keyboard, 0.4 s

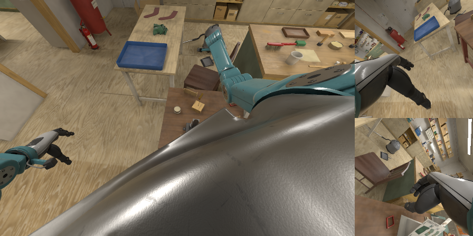R 270 510 665, 29 96 -3, 51 -12 85, 30, tips 15 24 125, 21 69 125, 4 70 125. L -425 475 116, 0 100 0, 33 0 -94, 96, tips 15 12 123, 21 -106 124, 4 -106 125. Base. Camera 878, 0 89 46, 100 0 0

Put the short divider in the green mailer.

B 44 45 5.5
